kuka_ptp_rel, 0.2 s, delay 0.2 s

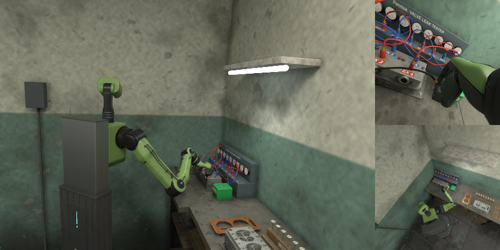R joints 11 40 114 -94 64, 508 -434 910, 21 -13 -97, 51 -84 22, 2, tips 18 34 106, 18 58 107, 6 45 62, -10 43 55. Torso joints 666. Base. Camera -960 -979 1513, 89 43 -16, 44 -90 5

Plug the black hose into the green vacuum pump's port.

PTP_REL {A1 0.09, A2 -0.15, A3 -0.02, A4 -0.07, A5 -0.15}
GRIP(0.0)
SET_base({forward 0.0, left 0.0, turn_left -5.03})
